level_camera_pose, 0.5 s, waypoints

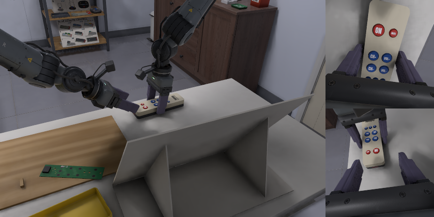R -93 482 764, 72 57 40, 49 0 -87, 72. L -8 537 836, -12 99 -7, -50 0 87, 67. Base. Camera 1316, 2 55 83, 100 -3 0
R477621441572557540549500413072 L498634459488599493450500587067 B500500500

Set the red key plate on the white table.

L500632460443575468450500587067
